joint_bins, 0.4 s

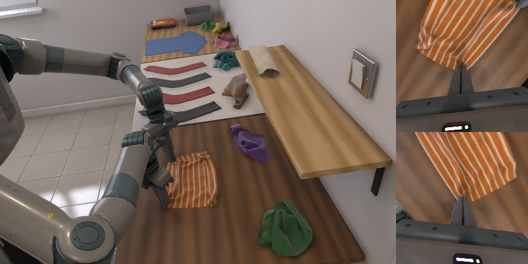R joints 63 30 -86 113 -122 82 38, 524 -68 775, 12 12 -99, 70 -71 0, 2. L joints 57 39 -76 112 -120 82 21, 551 149 775, 12 -13 -98, -75 -66 0, 2. Torso joints 707. Base. Camera 643 -810 1528, 2 83 -56, 99 -10 -11

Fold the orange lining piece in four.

134 136 134 139 133 126 122 0 132 134 134 141 133 130 131 0 128 128 128 128
